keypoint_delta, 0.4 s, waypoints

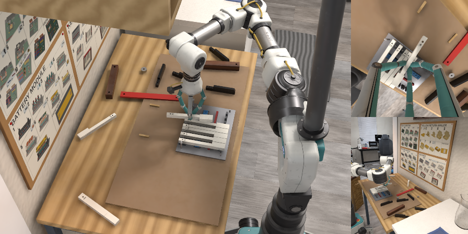R 41 1412 1192, -1 100 0, 9 0 100, 8, tips 0 -16 199, 5 4 198, -7 4 198. Base. Camera 1513, -1 77 64, 100 1 0

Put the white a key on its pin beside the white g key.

R572522527501500510504499494t500513496i498490497m501492498 B500500500
